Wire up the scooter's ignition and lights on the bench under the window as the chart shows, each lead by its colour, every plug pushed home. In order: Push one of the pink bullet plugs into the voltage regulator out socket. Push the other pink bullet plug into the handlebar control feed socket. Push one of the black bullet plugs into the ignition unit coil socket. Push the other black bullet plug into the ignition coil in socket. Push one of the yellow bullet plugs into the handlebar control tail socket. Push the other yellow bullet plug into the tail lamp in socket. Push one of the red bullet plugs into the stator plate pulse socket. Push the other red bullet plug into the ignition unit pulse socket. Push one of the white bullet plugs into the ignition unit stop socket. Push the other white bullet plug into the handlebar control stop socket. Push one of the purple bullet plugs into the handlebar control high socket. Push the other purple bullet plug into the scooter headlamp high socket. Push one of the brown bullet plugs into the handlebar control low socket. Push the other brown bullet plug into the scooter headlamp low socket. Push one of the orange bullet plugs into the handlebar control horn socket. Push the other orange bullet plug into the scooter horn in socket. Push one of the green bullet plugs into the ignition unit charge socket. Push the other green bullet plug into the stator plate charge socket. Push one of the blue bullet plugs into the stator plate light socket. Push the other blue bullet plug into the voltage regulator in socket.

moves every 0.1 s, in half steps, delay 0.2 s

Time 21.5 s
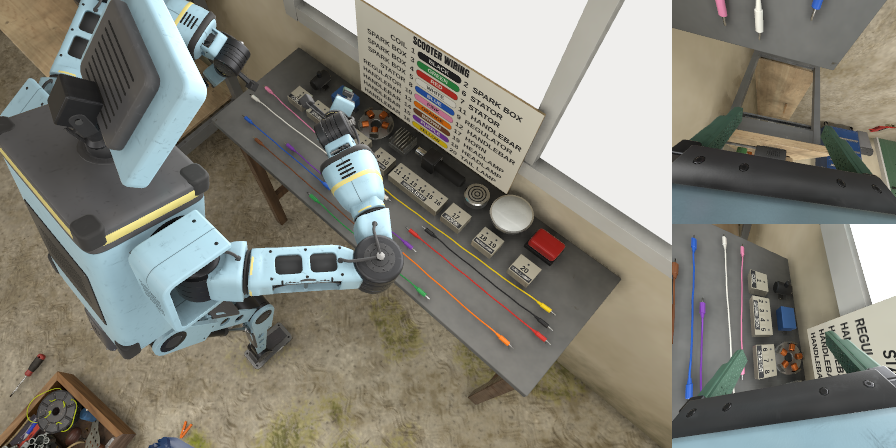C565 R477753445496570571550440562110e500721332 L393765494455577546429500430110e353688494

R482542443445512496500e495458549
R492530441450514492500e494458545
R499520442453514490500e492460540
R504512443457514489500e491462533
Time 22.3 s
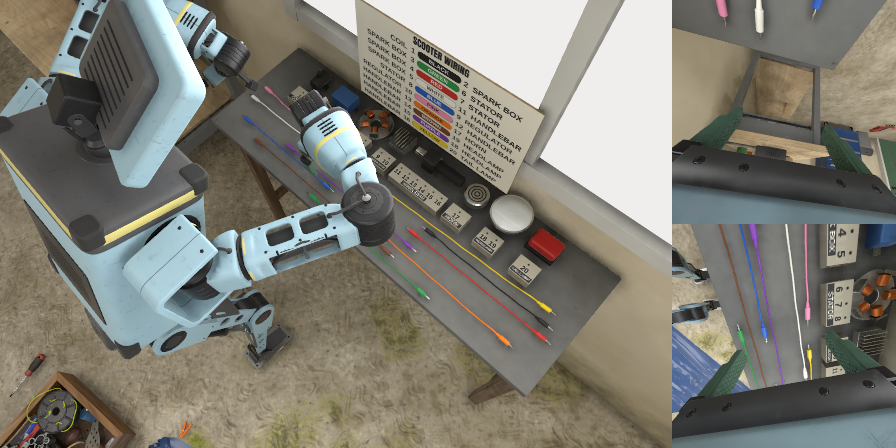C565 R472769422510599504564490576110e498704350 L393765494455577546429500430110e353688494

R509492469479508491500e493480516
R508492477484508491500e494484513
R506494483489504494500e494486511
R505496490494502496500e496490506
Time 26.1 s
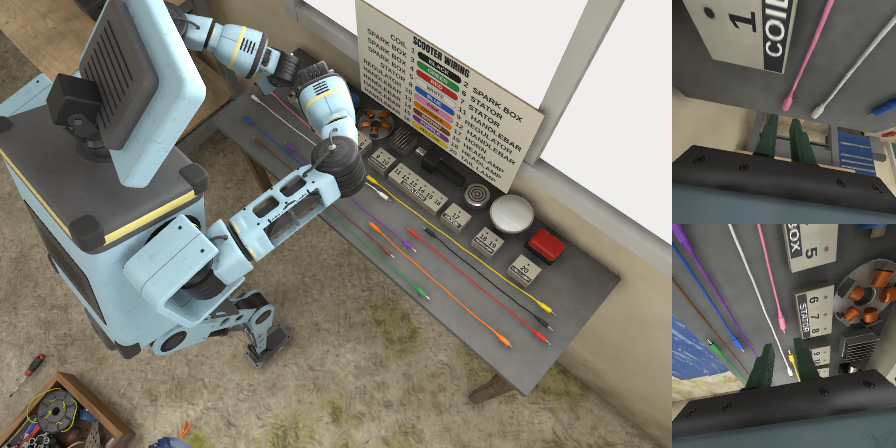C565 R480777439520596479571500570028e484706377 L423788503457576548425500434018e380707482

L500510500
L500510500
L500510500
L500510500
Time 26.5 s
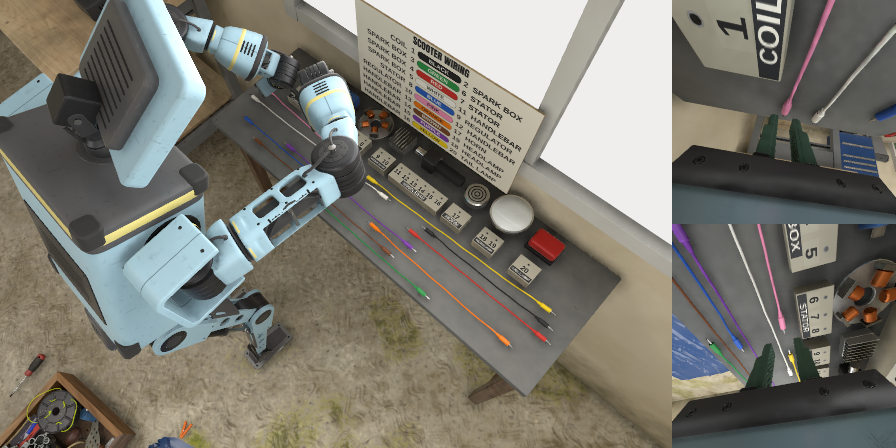C565 R480777439520596479571500570028e484706377 L423791503458576549425500434018e380709482

L500510500
L500510500
L500510500
L500510500
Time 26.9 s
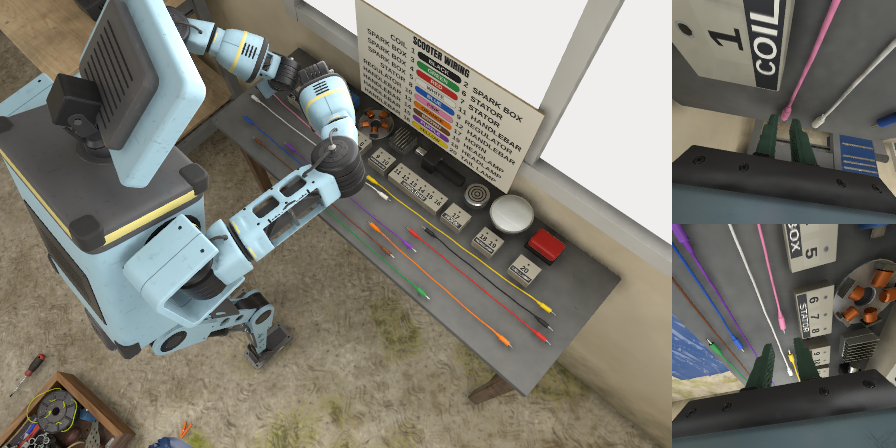C565 R480777439520596479571500570028e484706377 L423793503458576549425500434018e380711482

L500510500
L500512500
L500512500
L500510500
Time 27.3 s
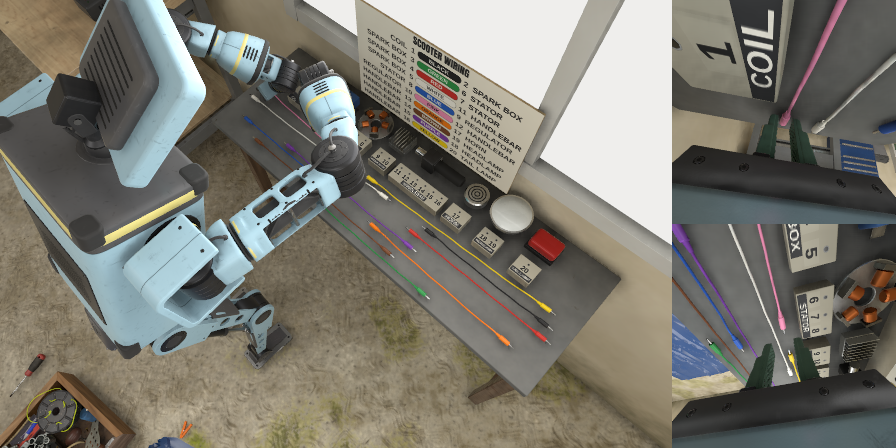C565 R480777439520596479571500570028e484706377 L423795503458576549425500434018e381712481

L500500500
hold
hold
hold
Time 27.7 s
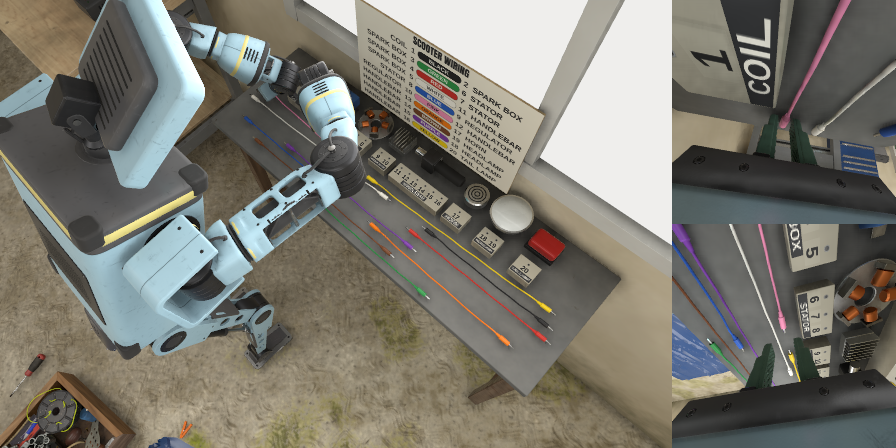C565 R480778439520596479571500570028e484706377 L423796503457576549425500434017e381712481

hold
hold
L500502500500500500482
L500504500
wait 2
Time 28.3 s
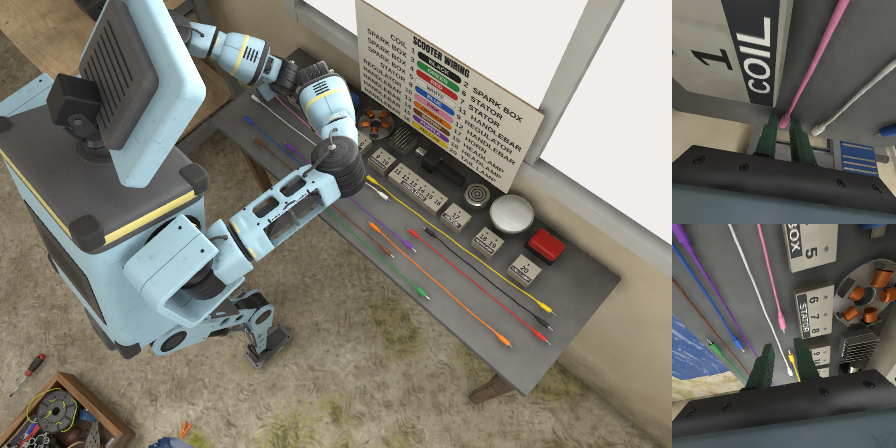C565 R480777439520596479571500570028e484706377 L423796503458576549425500434012e381713481

hold
R500502500497500499500 L500504500497502497500
R500506500493500494500 L500502500493502494500
R500516500483500483500 L500496500481500484500
R500524500472500472500 L501490497468500474500
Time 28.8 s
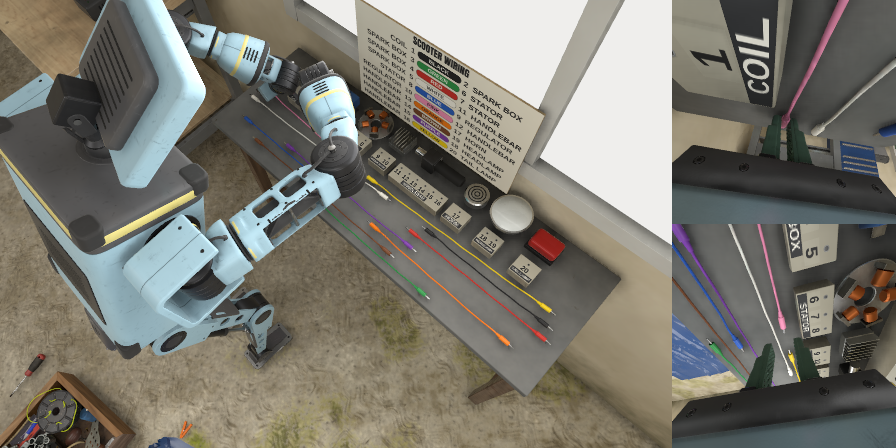C565 R480778439521595478571500570028e483707378 L423796503459577548424500435010e379712482

R499526503468500467500 L501484497464500467500
R498522501471500469500 L501482497466500468500
R498514501479500478500 L502486499477500479500
R500508500489498487500 L502492499487500490500
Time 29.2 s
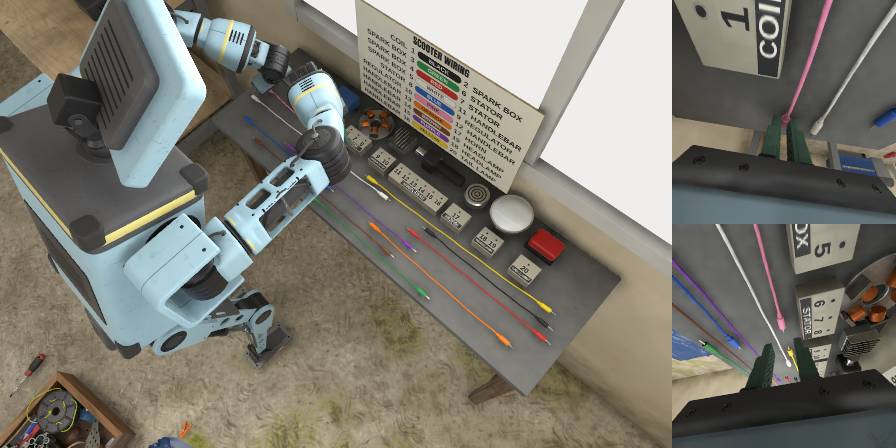C565 R480783439539583460571500570028e471712391 L423793503475592530424500435010e365708491

hold
hold
hold
hold
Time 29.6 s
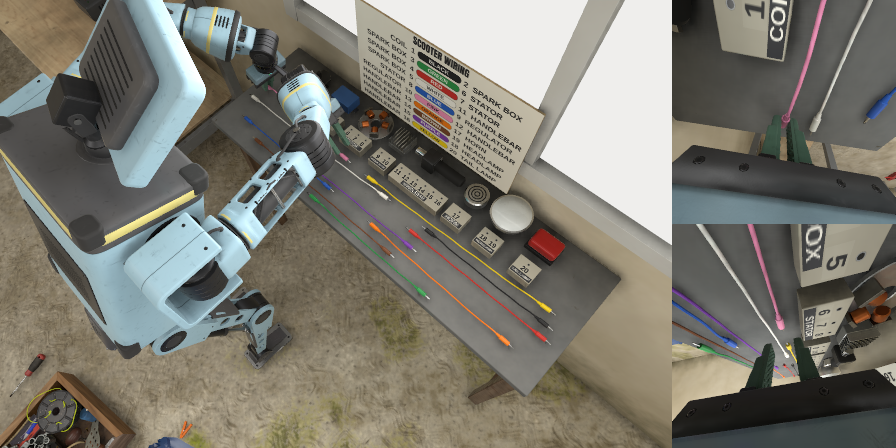C565 R480784439545577454571500570028e467714393 L423791502482596521424500435010e362708492

hold
R500500500500502500487
R501504497500506500500
R503508497500510500500
R503510497
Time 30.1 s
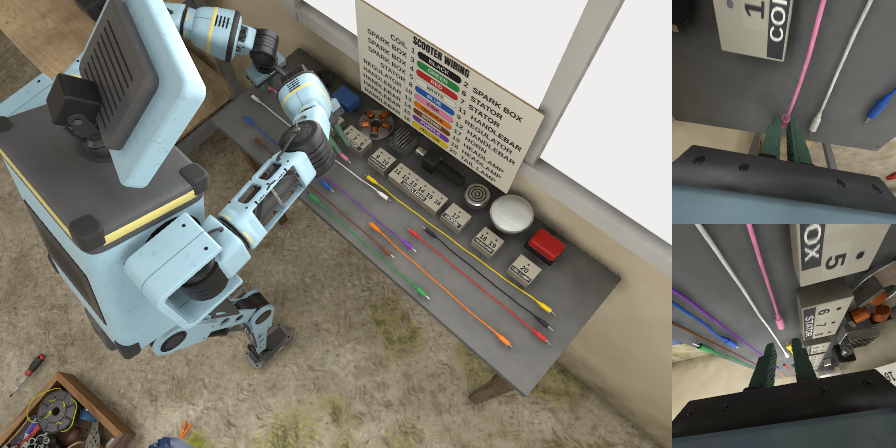C565 R480784439545577454572500569015e467714393 L423791502482596522424500435010e362708492

R500510500
R500510500
R500510500
R500510500
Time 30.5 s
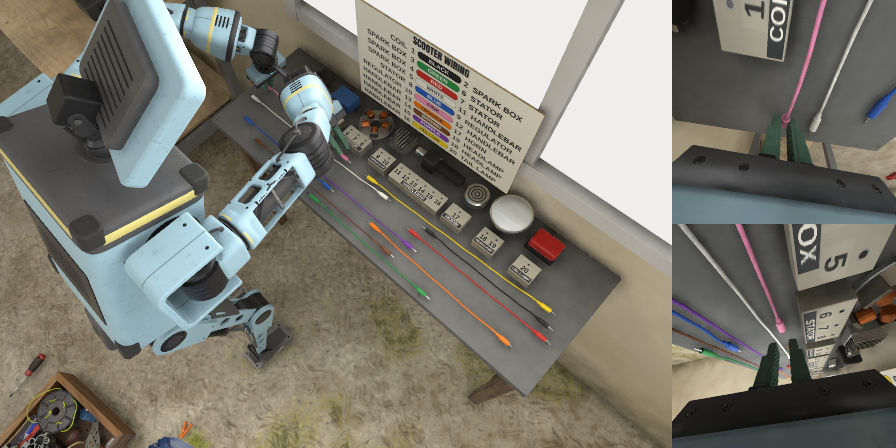C565 R481786438543577452574500567015e466716394 L423791502482596522424500435010e362708492

R500510500
R500510500
R500510500
R500510500
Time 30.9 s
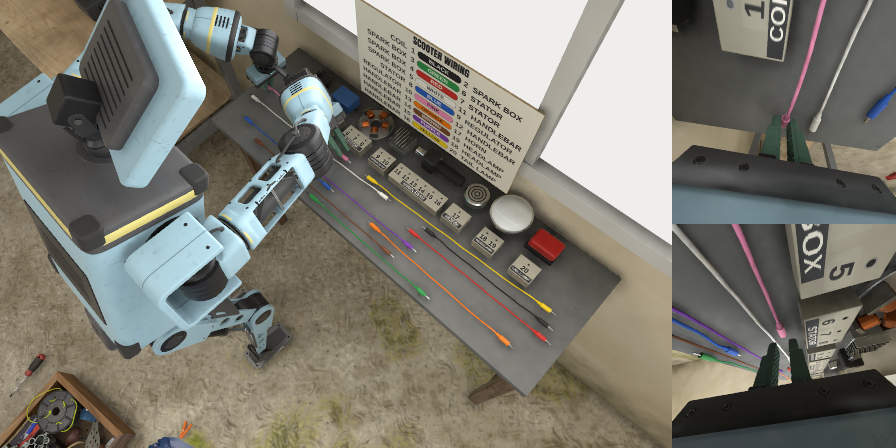C565 R481789438543577452574500567015e466718394 L423791502482596522424500435010e362708492

R500510500
R500512500
R498512501
R498510501
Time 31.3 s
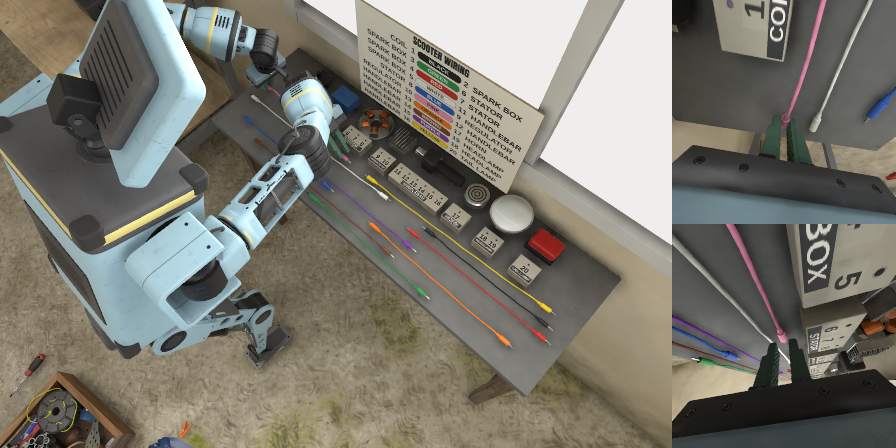C565 R481791438543577452574500567015e465719394 L423791502482596522424500435010e362708492

R500510500
R502510499
R500510500
R500510500
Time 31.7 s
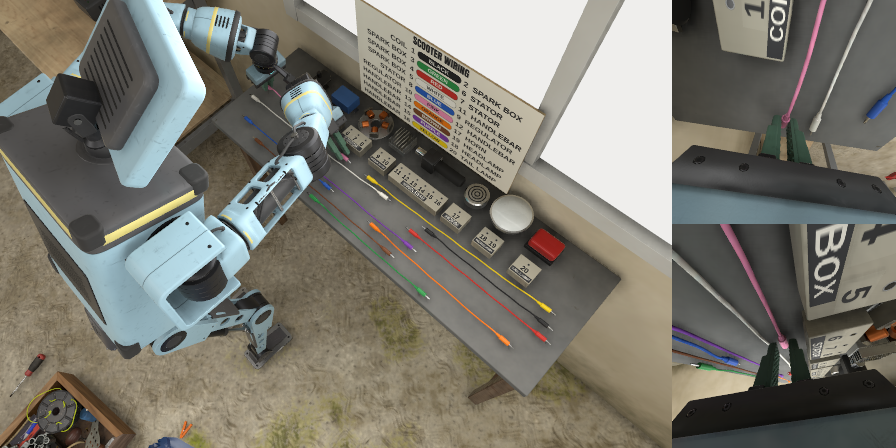C565 R481793438543577452574500567015e464721394 L423791502482596522424500435010e362708492

R500512500
R500500500
hold
hold
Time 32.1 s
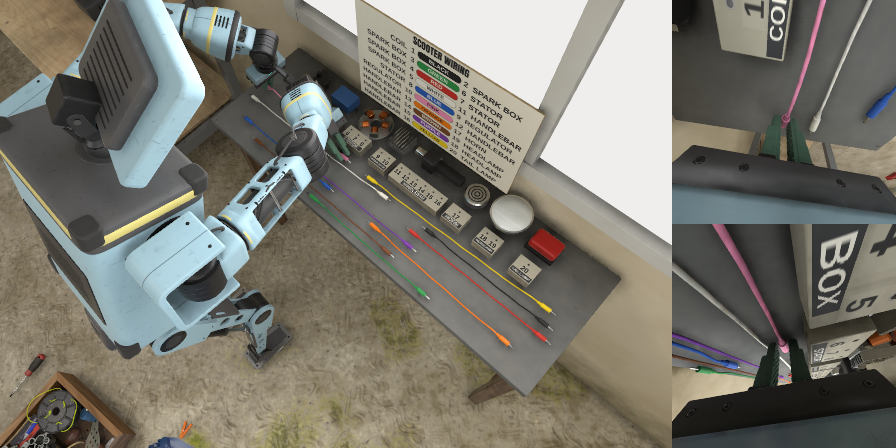C565 R480794438543576452574500567015e463722394 L423791502482596522424500435010e362708492

hold
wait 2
R502502499500500500485
R502504499
R502504499
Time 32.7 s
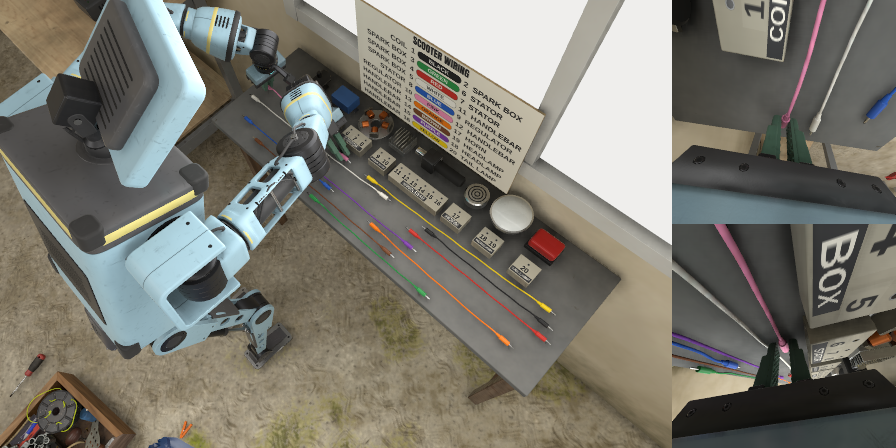C565 R480794439543577452574500567015e464722394 L423791502482596522424500435010e362708492

hold
hold
R497500499503502501500 L499498498499498498500
R492494497504504500500 L497494493499496496500
R480476493513510501500 L493484477498490490500
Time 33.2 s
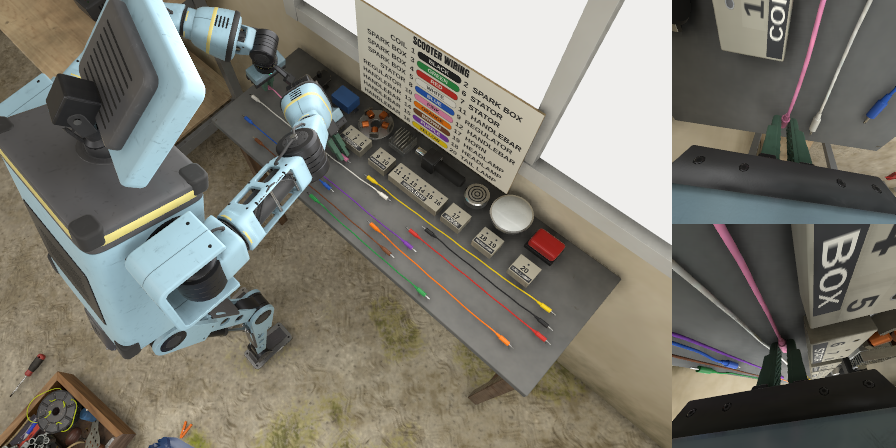C565 R480794438543577452574500567010e464721394 L423791502482596522424500435010e362708493

R466458490524516501500 L490474463497482482500
R454444488534520504500 L487466456497474475500
R451442489541526506500 L489464450497468469500
R461450500549532505500e555458449 L503466454494462464500
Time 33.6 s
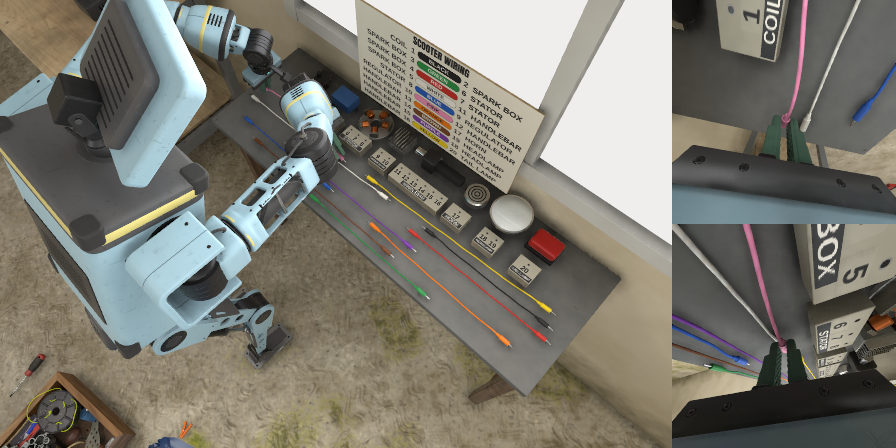C565 R475788437539583460580492560010e474714388 L422787497490598519432507427010e354705496

R472462511555536504500 L516470459492458458500
R479468519560538507500 L525472465493454455500
R483472522562538506500 L528474468495452453500
R485470523564540505500 L531470469495452453500
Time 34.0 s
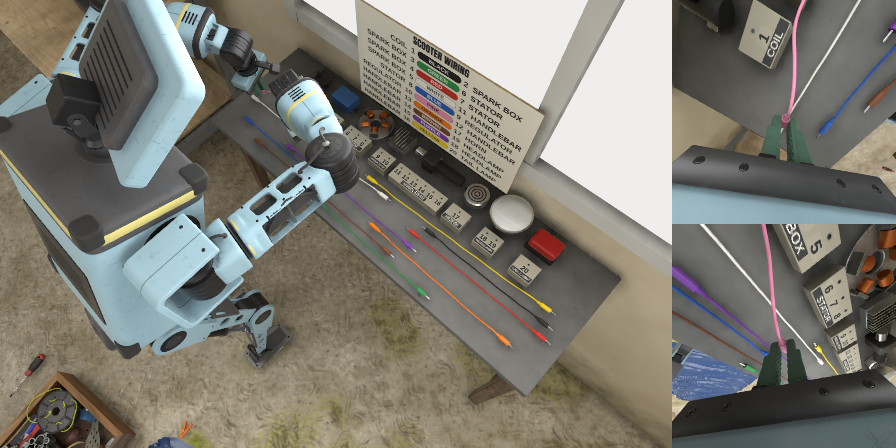C565 R467778437530594486591476533010e485708376 L423780487513598515459519411010e343704498

R488470524564540505500 L531470469495452453500e475512503
R490470523564538505500 L530470471495452453500e484516502
R489468521564538505500 L528470472495452453500
R489466521564540505500 L526470473495452453500
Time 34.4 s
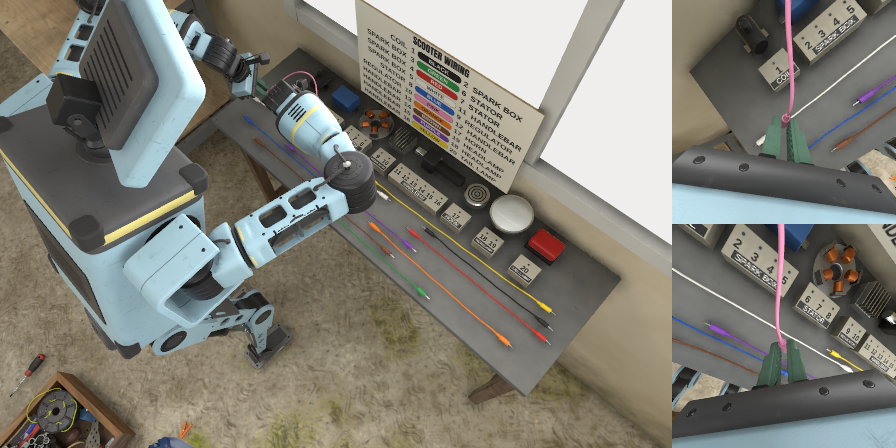C565 R464771442528593523596473492010e492709365 L429773481540589520501522402010e337707499

R489466521562538506500 L527466475495452453500
R491470516555534504500e502530489 L525470477494458457500
R494472513548530503500e498526494 L521476481496464463500
R497482510532520500500 L512484487497476475500
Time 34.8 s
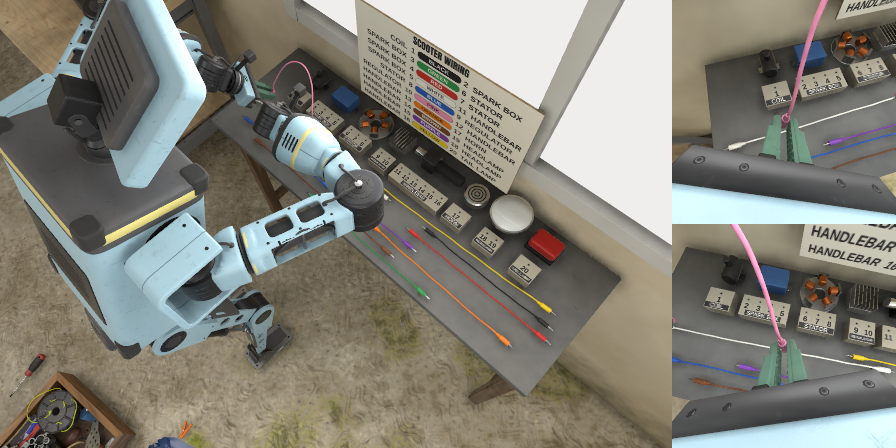C565 R462764446536576554589489457010e494715360 L435766475559573534541509409010e339715498

R500492504515510501500 L506492493499488487500
hold
hold
R500500500500500500500
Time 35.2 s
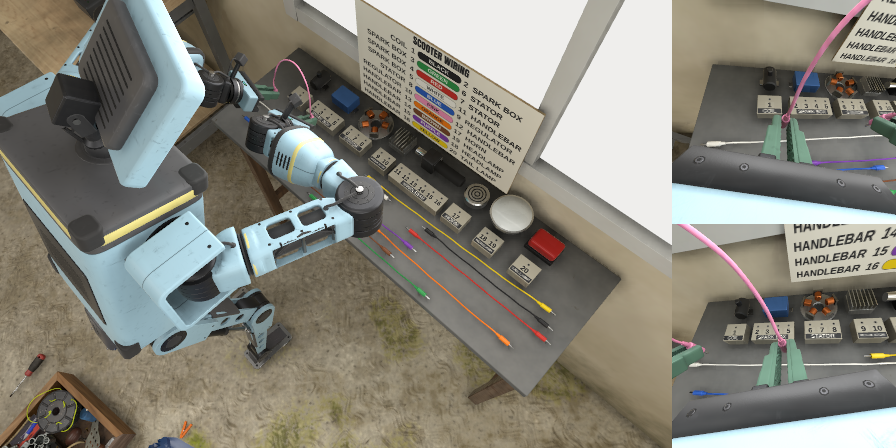C565 R461761448542565563583500444010e493718360 L437763473564564542555500416010e341718497

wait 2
B500498500
B500494500
B500489500
B500485500
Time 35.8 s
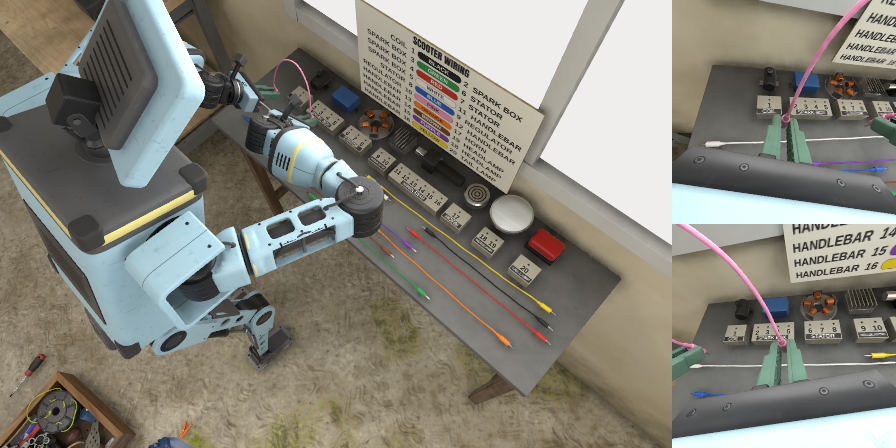C565 R462761448543565563583500444010e494718359 L437763472564564542554500416010e342718497

B500481500
B500477500
B499473499
B499470499
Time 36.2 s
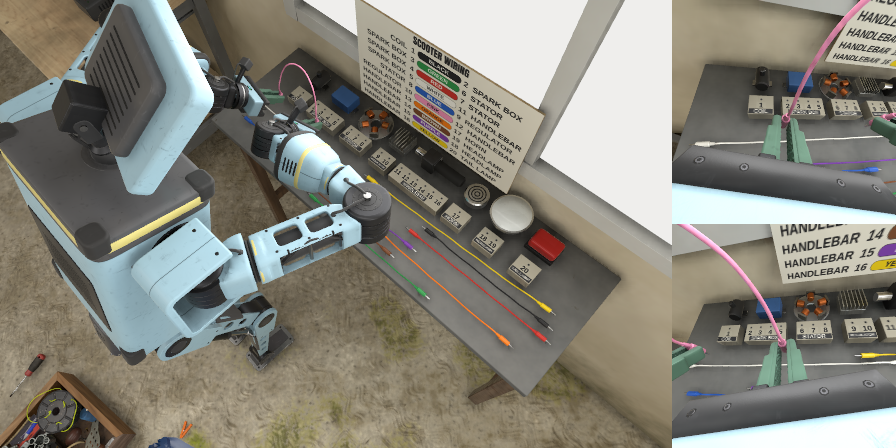C565 R467761443543565563583500444010e500718354 L442763467564564542554500416010e348718491

B500468500
B500466500
B500464500
B500463499
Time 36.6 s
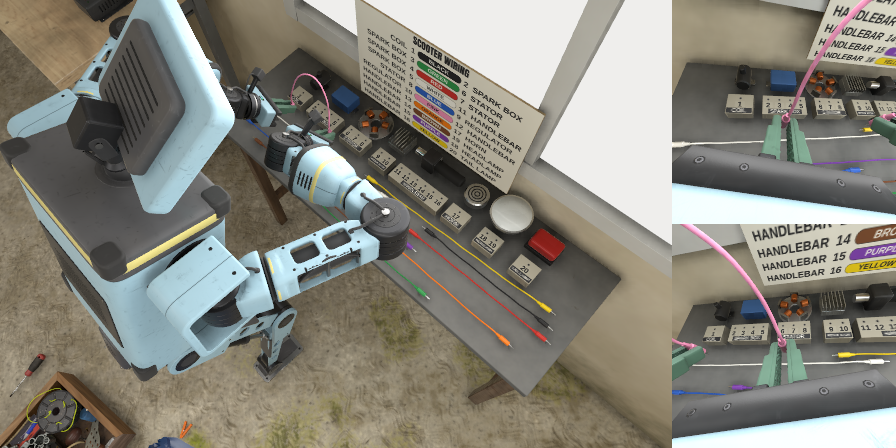C565 R476761433543565563583500444010e509718343 L451763458564564542554500416010e357718481

B499462499
L500500500 B499462500
B500462500
B500463500
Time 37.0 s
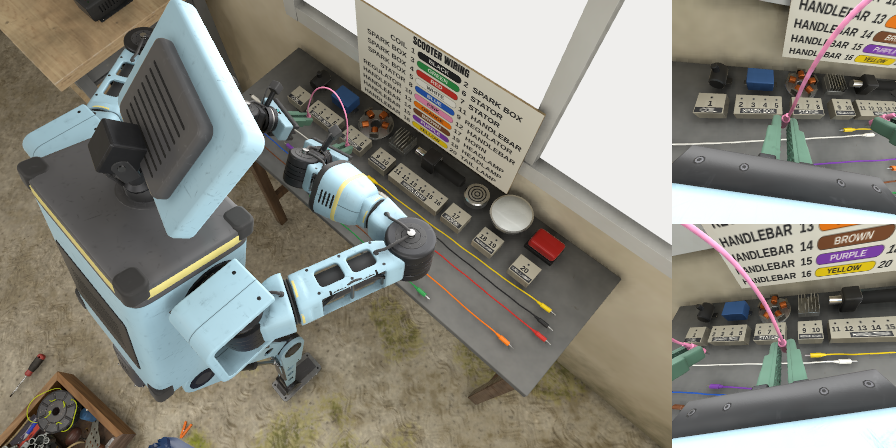C565 R487761421543565563583500444010e520718331 L463763446564564542554500416010e369718469

B500464499
B499466500
B499469500
B500472500
